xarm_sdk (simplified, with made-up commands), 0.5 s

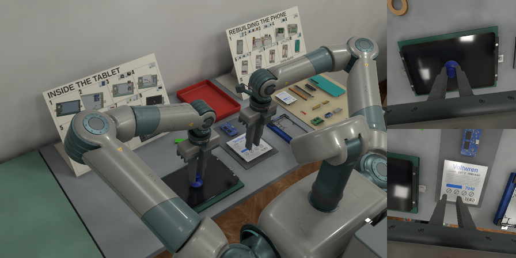R 461 -206 70, 0 0 -100, 1 -100 0, 24. L 461 37 55, 0 1 -100, 0 -100 -1, 22. Camera -208 574 1022, 59 -46 -66, -59 -81 3
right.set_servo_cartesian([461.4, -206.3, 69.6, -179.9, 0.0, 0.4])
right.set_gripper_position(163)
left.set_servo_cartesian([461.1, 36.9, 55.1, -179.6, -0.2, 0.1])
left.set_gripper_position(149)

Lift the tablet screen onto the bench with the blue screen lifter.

right.set_servo_cartesian([461.1, -206.2, 69.8, -179.9, 0.0, 0.4])
left.set_servo_cartesian([464.1, 42.2, 70.2, -179.7, -0.2, 2.1])
left.set_gripper_position(0)
